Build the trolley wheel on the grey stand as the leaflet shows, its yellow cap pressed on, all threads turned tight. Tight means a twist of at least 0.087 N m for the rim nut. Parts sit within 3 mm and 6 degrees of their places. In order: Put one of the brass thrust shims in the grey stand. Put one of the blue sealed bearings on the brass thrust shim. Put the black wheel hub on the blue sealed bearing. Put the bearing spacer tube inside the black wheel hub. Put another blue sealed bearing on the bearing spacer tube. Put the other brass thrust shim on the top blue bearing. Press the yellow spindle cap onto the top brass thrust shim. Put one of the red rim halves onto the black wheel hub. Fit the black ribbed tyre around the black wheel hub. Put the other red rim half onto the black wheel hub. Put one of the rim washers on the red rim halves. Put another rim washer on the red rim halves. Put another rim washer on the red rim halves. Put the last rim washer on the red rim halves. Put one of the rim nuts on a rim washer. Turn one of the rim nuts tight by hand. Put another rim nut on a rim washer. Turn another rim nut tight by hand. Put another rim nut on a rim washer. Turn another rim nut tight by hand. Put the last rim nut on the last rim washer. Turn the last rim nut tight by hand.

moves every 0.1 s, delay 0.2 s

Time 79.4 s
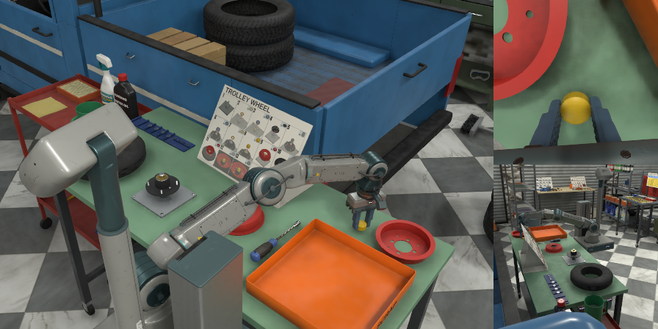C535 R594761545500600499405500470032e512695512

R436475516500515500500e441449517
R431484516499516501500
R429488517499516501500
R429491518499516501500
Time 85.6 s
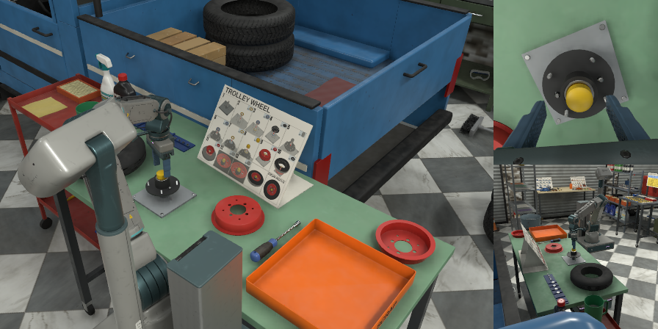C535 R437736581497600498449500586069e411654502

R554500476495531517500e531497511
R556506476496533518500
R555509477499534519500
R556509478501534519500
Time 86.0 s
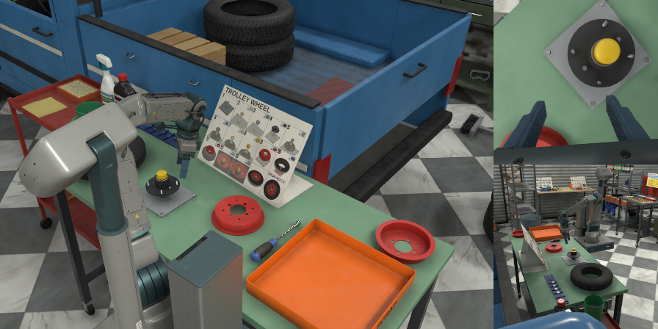C535 R457734572474597497488500599069e423652506

R557509478503533518500
R557510479505532517500
R553516482506531515500
R548522484507527513500e536512516
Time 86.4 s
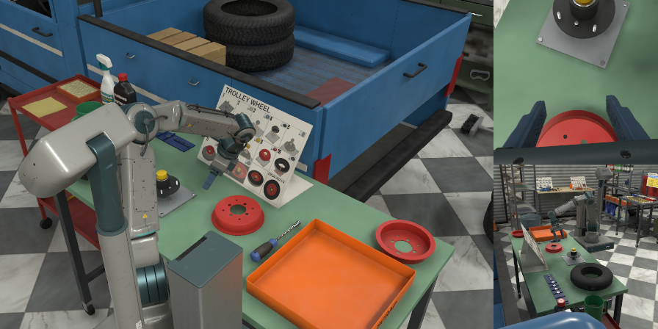C535 R480738564453586518535500594069e439652510

R534528489505519509500
R521529494504512505500
R509523497502506502500
R504515498
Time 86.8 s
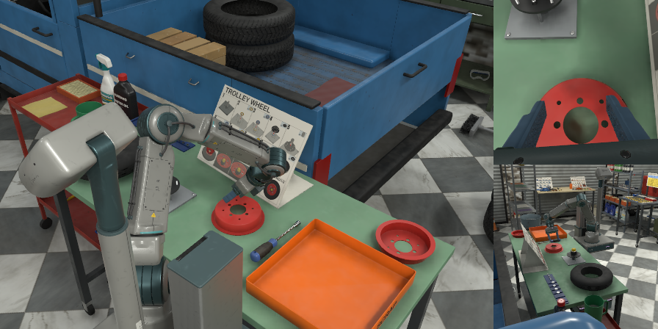C535 R495748559449577538561501579069e451658517

R501508500
hold
hold
hold
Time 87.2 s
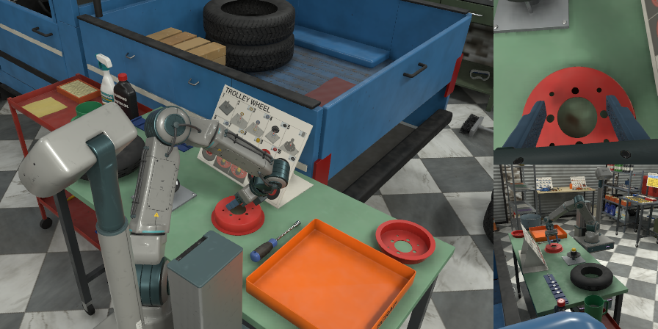C535 R496752559450577540562500578069e453660519

hold
R501504499
R501509498
R501512499
R500512500
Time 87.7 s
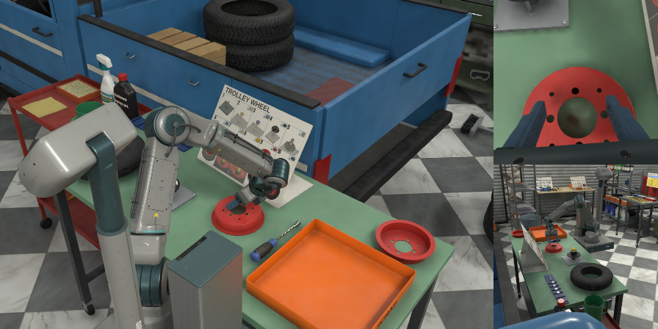C535 R496753559450577540562500578069e454660519

R500509500
R500506499
R500504499
R500504500
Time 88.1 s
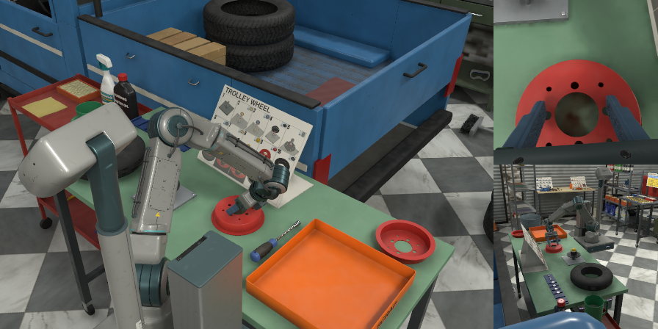C535 R496758559450577540562500578069e455662521

hold
R500504500499500500497
hold
R500504500499500499495
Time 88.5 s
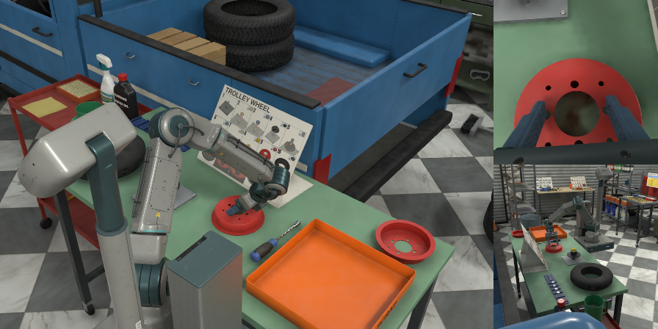C535 R496758559449576540562500578068e455662521

hold
R499503500499500500497
hold
hold
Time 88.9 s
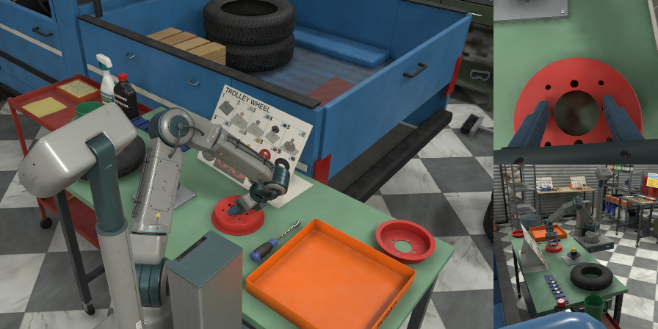C535 R496758559450577540562500578061e455662521

R500503500500500499496
hold
R500503500499500500490
hold
hold
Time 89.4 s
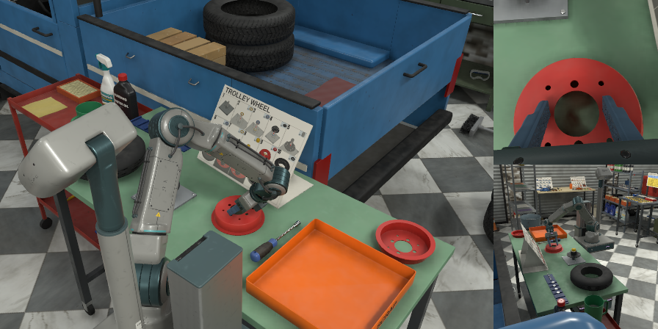C535 R496758559449576540562500578061e455662522

hold
R500496500
R499487500
R494470502500500500500
R486456505e480477476
R472447511e470473469
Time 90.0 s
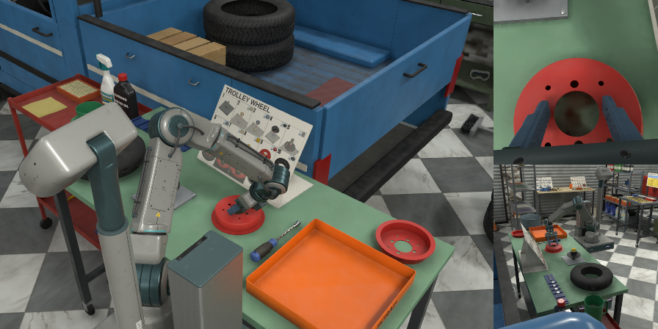C535 R496754559450577539562501578061e453660519

R458448517501501500500
R446455522
R440464523501501501500
R437472526500501501500
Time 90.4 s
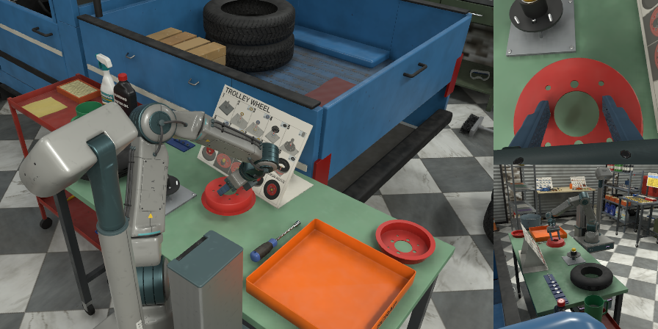C535 R483736564451577540563500577061e440648504

R436476526500501501500
R435480526e480492475
R436484526501501501500e480496482
R441494524e481500491
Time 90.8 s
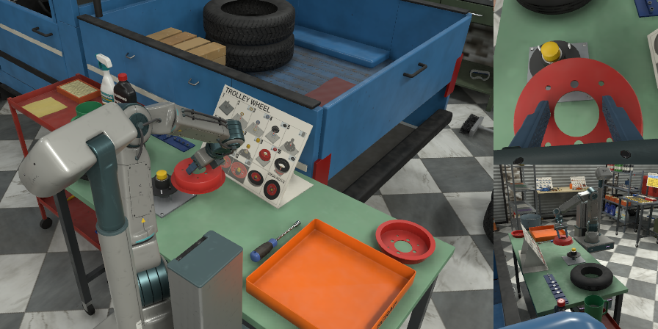C535 R457726574451577541565500576061e431643490

R451504519e484503499
R469518512500501500500
R484528507
R495534502
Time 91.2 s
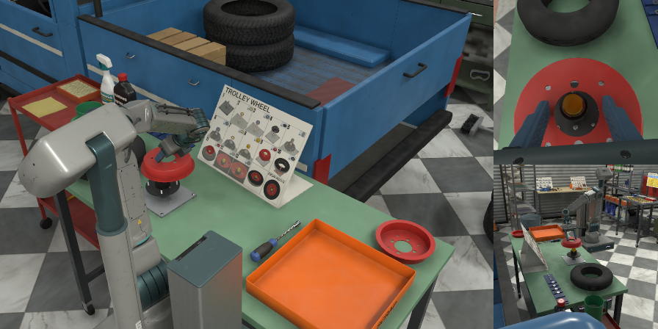C535 R435725583451577542565500576061e424644489

R500534500
R502528499
R502518499
R501508499
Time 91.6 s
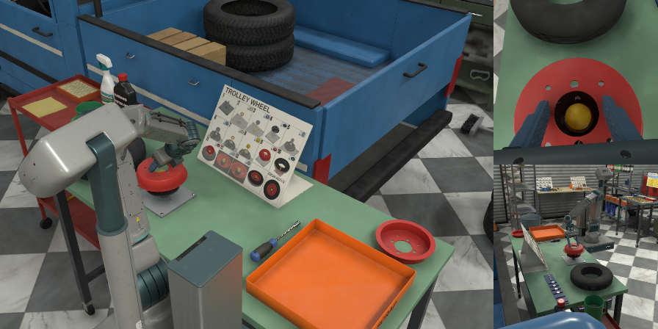C535 R432740584452577542566500575061e420648496

hold
hold
hold
hold
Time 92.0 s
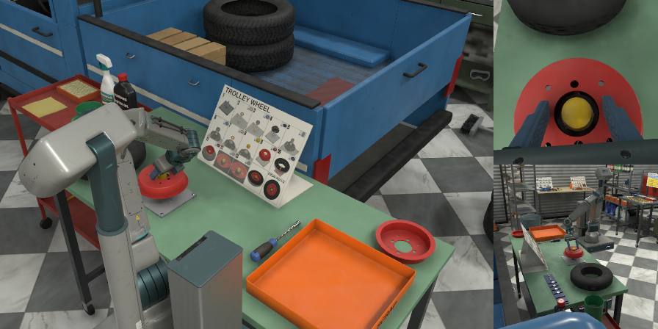C535 R432743584452577542566500575061e420649498

R501499499
R501500498
R501503498
R501505499
R501507500
R501507500
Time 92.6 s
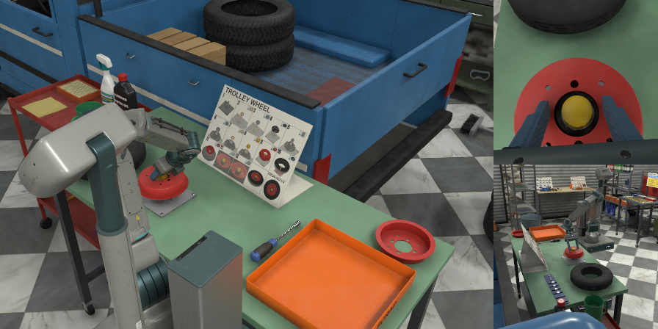C535 R432745584452577542566500575061e420649499

R501510498
R500514499
R500510499
R501506499
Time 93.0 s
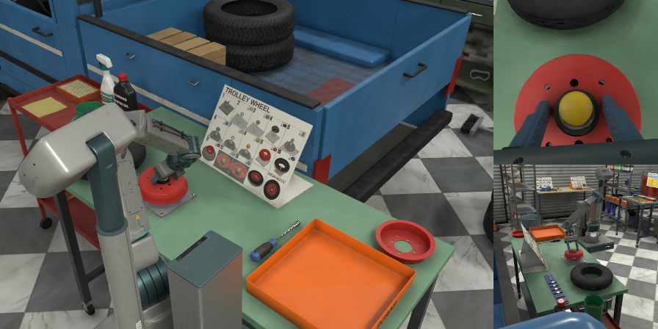C535 R432749584452577542566500575061e419651502

R501506499
R500506499
R500504499
hold
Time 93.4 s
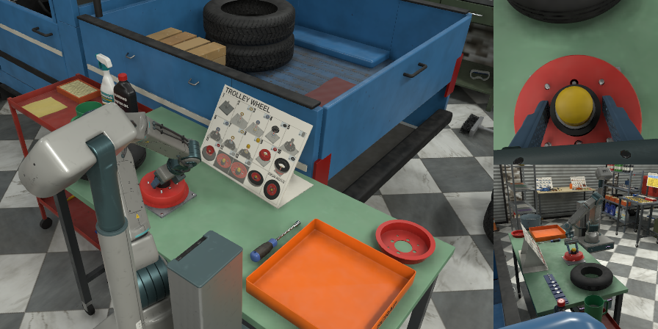C535 R432752584452577542566500575061e419652504

hold
R500501500500500500510
hold
R500499500
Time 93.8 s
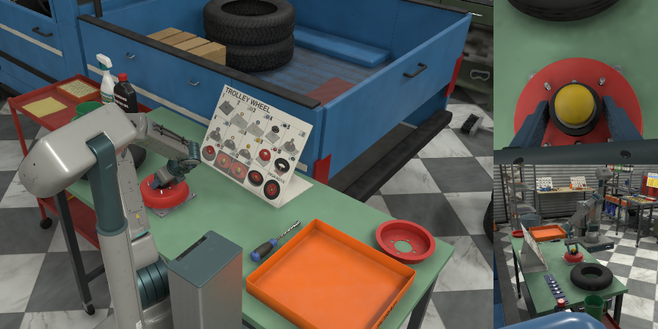C535 R432753584452577542566500575064e419653504

R499499500
R499496500
R500492500500500500492
R500492500
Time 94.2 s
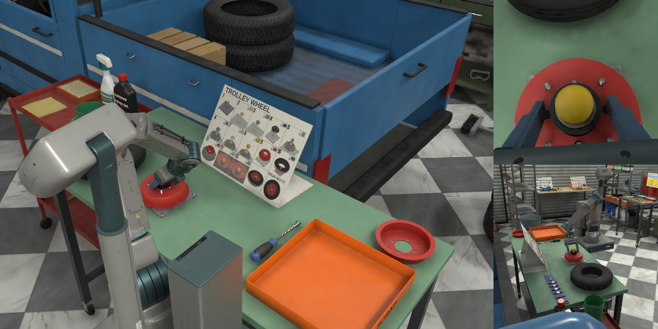C535 R432752584452577542566500575071e419652503

R500496500
hold
hold
hold
hold
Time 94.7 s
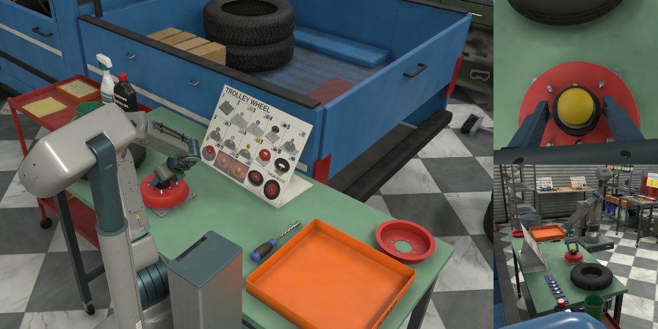C535 R432750584452577542566500575063e419651502

R500492500
R500483500500499500500e499495491
R497475501499498499500
R491473504498495497532
R475478511495487493500
R460485518492478488500
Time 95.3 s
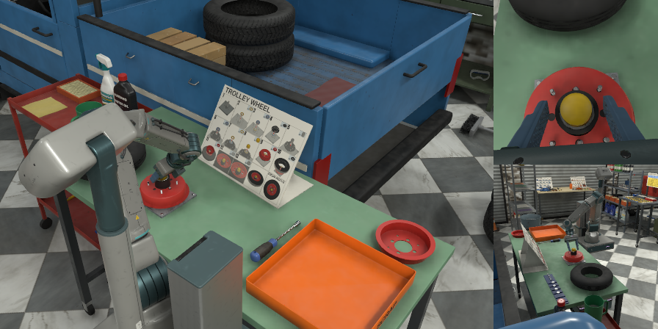C535 R432743584452578540565500576063e419649498

R447495525491471483500
R442499527491468481500
R442502528493467480500e463540533
R443503530496467479500
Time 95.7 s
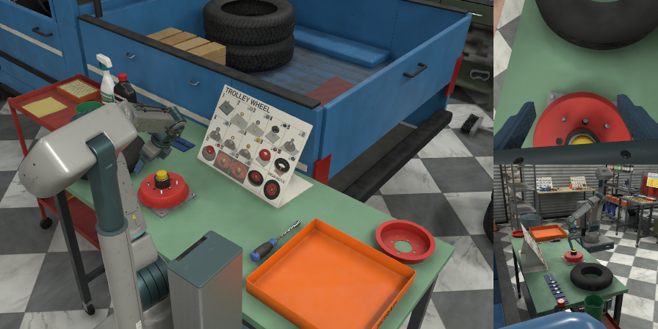C535 R415737592459589517537499593095e408657505

R444504530499467479500
R448504529501469480500
R457508525503475484500
R467512520503481488500
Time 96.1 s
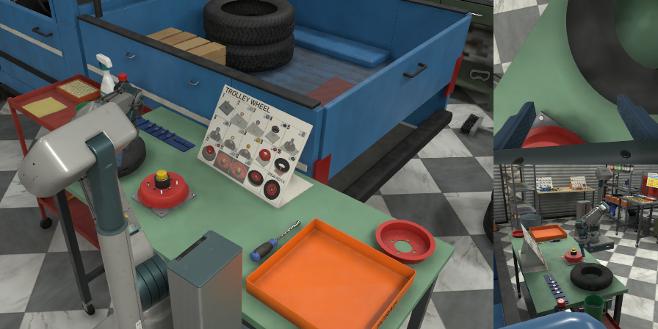C535 R390739605488599497486501599095e396675518

R481513513503488493500
R491512507502494497500
hold
R500502500500500500500
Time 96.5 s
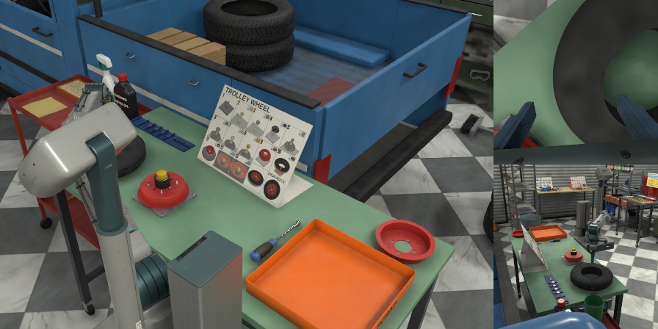C535 R380744610501600500467501594095e392686523

hold
R499500500
R499499500
hold
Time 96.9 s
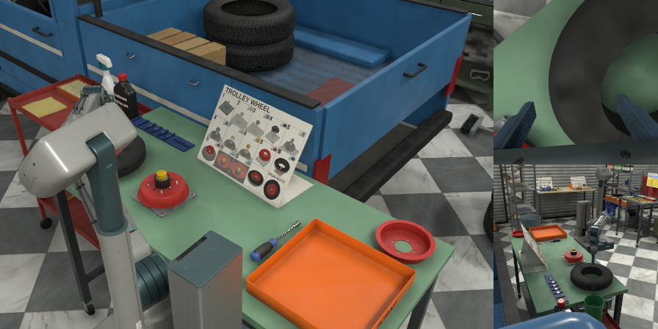C535 R380745611501600499467501594095e392686523

hold
R502505500
R504511499
R504519499
R503524499
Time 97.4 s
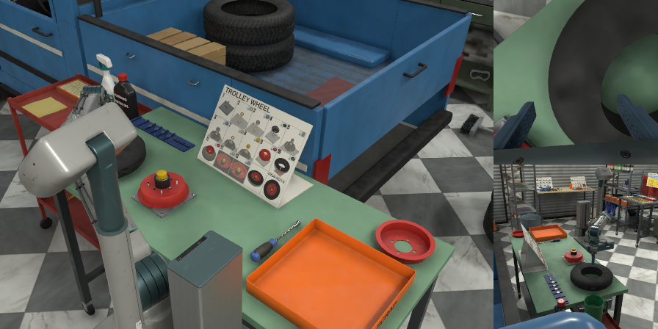C535 R380746611501600500467501594095e392686523

R501525500
R500522500
R500516499e494507500
R500510500
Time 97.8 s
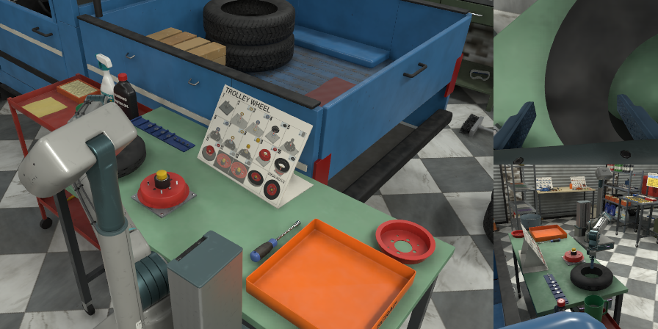C535 R381756610501600499467501594095e390688523

R500504500
hold
hold
R500500500500500500460
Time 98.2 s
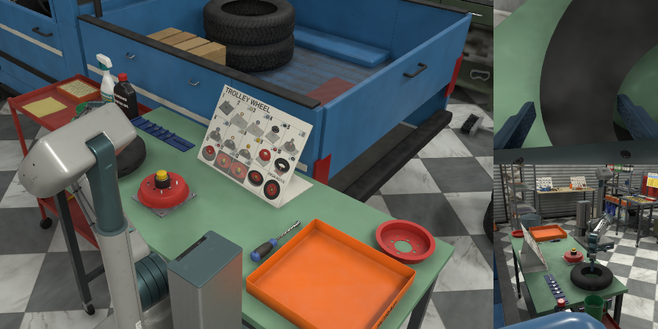C535 R381758610501600500467501594095e389689523

R500500500500500500460
R500500500500500500460
R500500500500500500490
R500500500500500500490
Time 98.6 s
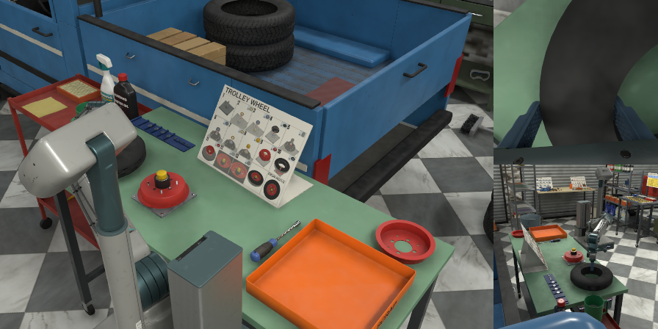C535 R381758610501600500467501594072e389689523

R500500500500500500490
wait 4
R500497500
R500492500
R500483500
R501473499
R503463498503501501500
R504455497506502502500
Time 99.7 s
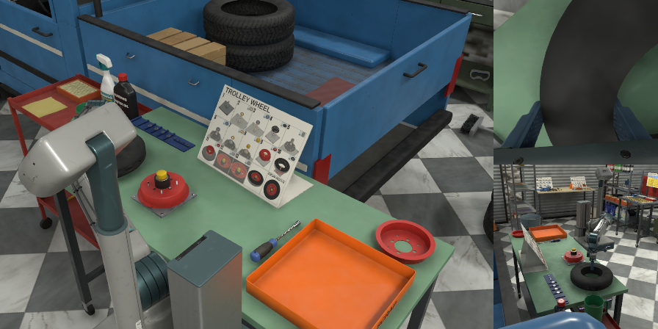C535 R381756610502600495467505594072e391690525

R509446490507505503500
R514449482507508503500
R520456475506511502500
R522465471506513501500e496462460
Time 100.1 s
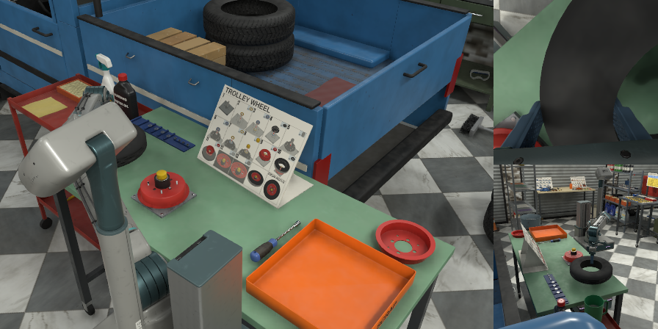C535 R384740606502600494472506596072e393680520

R524471468505513501500
R526475467505514501500
R527479466505514501500
R527482467506514500500
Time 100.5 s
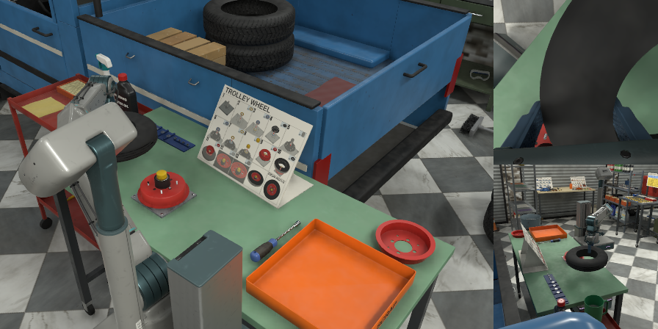C535 R395727592500600495493505600072e393667506

R526484467506513499500
R526485467505513499500
R527488467505514500500e507477461
R527492467505514500500e507479462
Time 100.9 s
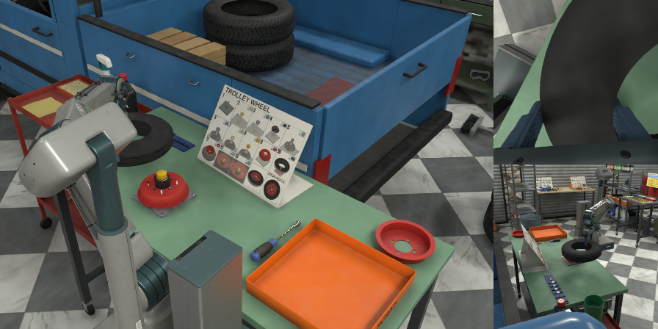C535 R404723580500600495512505599072e396657493

R525496468506513499500e508481463
R523501471505511498500e509484466
R520507476505510498500e507488472
R518513480505508497500e504492478
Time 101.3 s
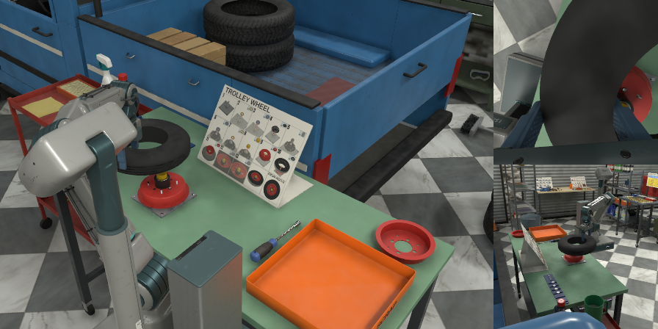C535 R416722565498600496533505594072e400650481

R514521485505506497500e499496484
R509526490505504497500e496500491
R505526496
R503521500505501497500
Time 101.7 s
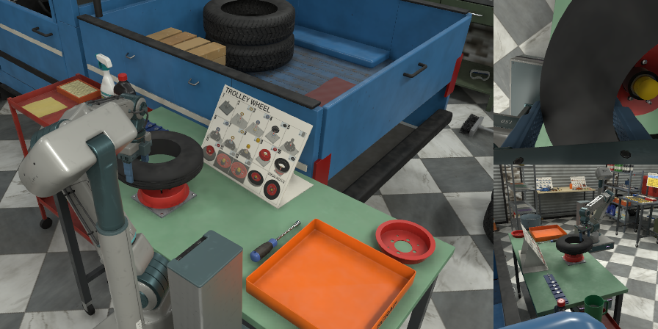C535 R421730558497600496542505591072e400649478

R502513501
R501507501
hold
hold
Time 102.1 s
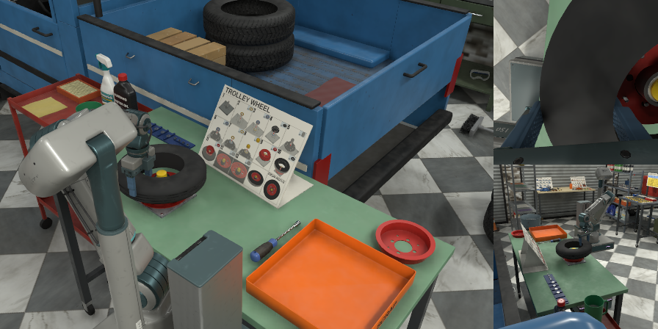C535 R422740557497600495543506590072e399650481

hold
R501496502507500497500
R501496502508500496500
R501495501508500496500
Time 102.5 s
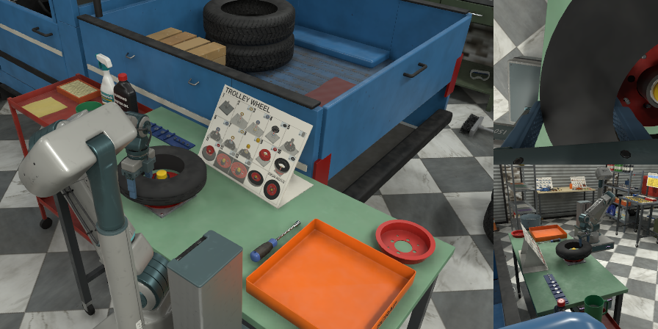C535 R422741557498600497543503590072e399650480

hold
hold
R501496502506500497500
hold
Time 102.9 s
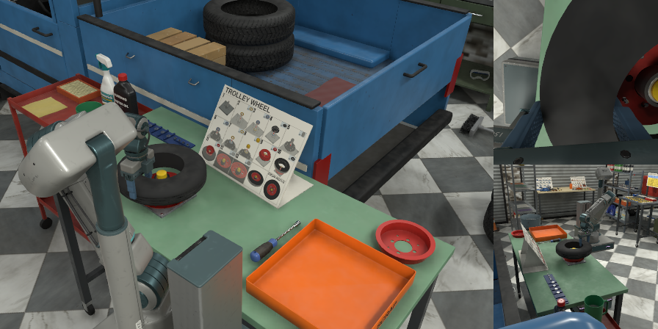C535 R422741557499600499543501590072e399650479

R500498501
R500502501
R500505501
R501505501
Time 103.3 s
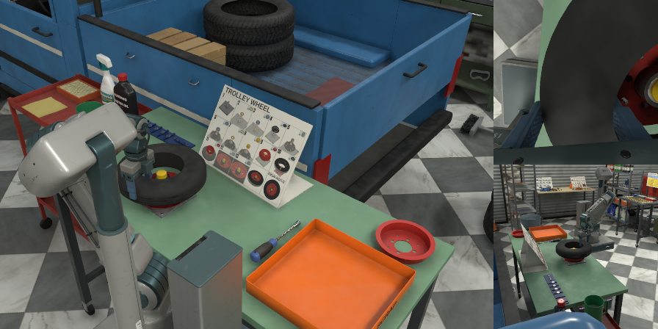C535 R421742557499600500543500590072e398650478

R501504502
R501503502506500497500
R500503502
R501505501
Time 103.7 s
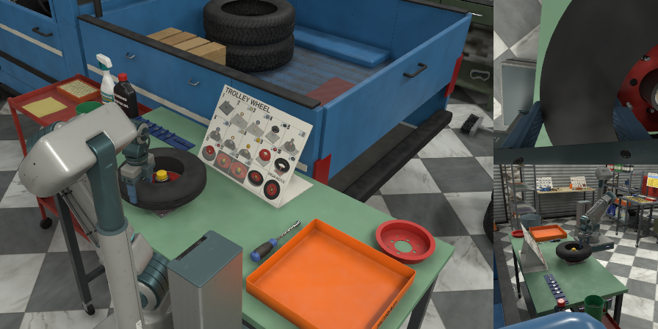C535 R421746557499600500543500590072e397651480

R501508501
R501510501
R501508501
R501505501
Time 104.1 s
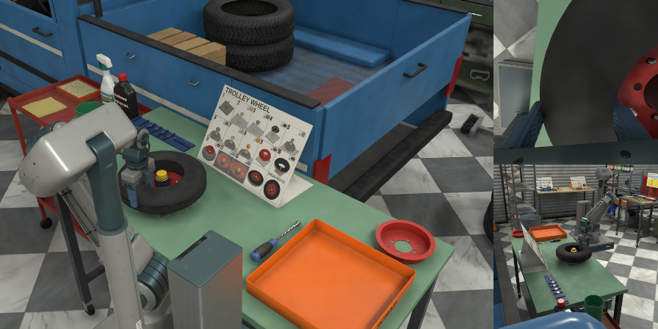C535 R422751557500600500543500590072e396652482

R501501501
R501498501
hold
hold
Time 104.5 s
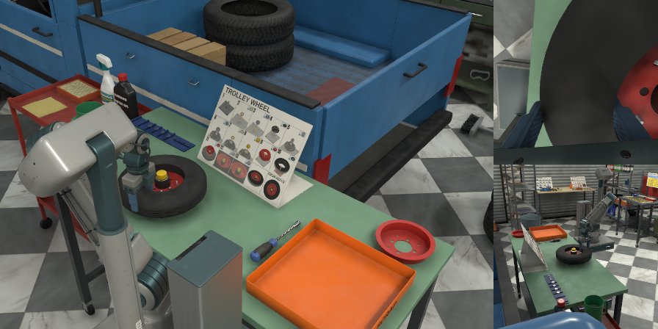C535 R421753557500600500543500590072e395653483

hold
hold
R501495502
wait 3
R501500502500500500514
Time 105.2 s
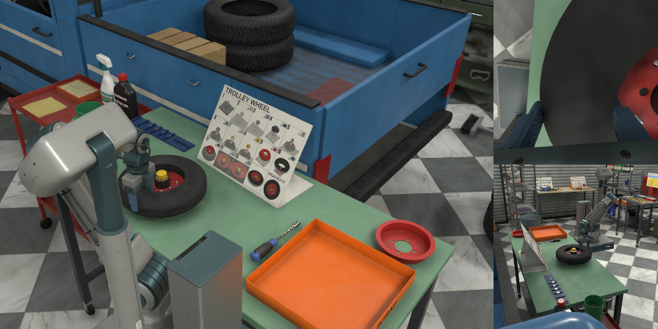C535 R421753557500600500543500590072e395653483

hold
hold
hold
R500500499
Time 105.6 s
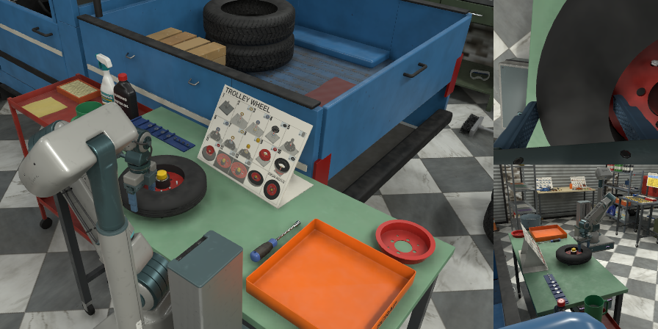C535 R422753558499600499543501590086e395654485

hold
hold
hold
hold
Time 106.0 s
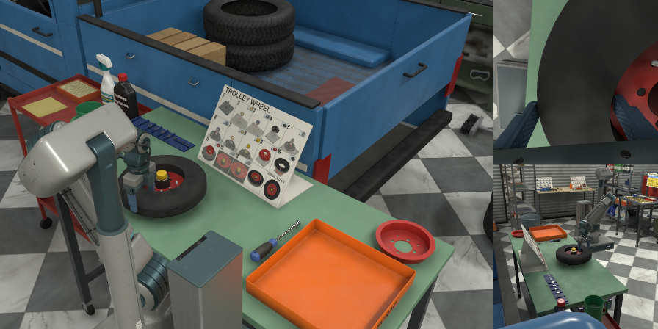C535 R422753558500600500543500590086e395653484

hold
R500500499
R499500498
hold
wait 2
